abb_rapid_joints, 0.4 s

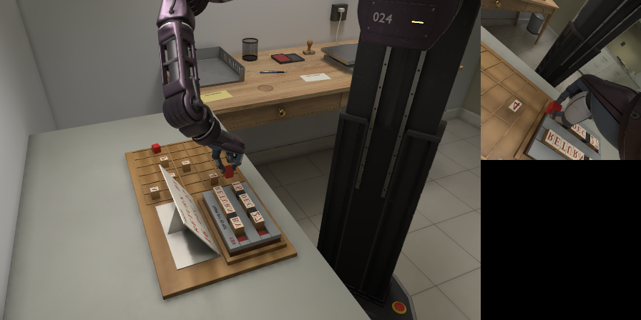R joints 70 60 -118 93 -66 63 53, 298 -270 96, -1 -1 -100, -82 57 0, 7, tips 13 25 104, 14 52 105, 6 38 53, -8 35 47, -18 35 43. Torso joints 821. Base. Camera 874 130 591, -70 -44 -56, -54 84 0
MoveAbsJ [70.4,59.8,-118.1,93.4,-65.6,63.4,53.3], vmax, fine, tool0;
g_MoveTo 7.0;
Set_thumb [12.8,25.5,104.2];
Set_index [14.4,52.0,105.3];
Set_middle [5.7,38.2,52.7];
Set_ring [-8.0,35.0,47.4];
Set_little [-18.3,35.3,43.0];
Set_torso [820.5];
Set_base [0.0,0.0,0.0];

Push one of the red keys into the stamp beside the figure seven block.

MoveAbsJ [70.3,42.5,-113.9,85.0,-62.0,63.2,62.5], vmax, fine, tool0;
g_MoveTo 0.0;
Set_thumb [14.7,42.0,98.7];
Set_index [16.1,36.0,99.3];
Set_middle [5.8,38.3,52.7];
Set_ring [-9.0,35.9,46.4];
Set_little [-18.1,35.4,43.1];
Set_base [-0.1,0.0,0.0];
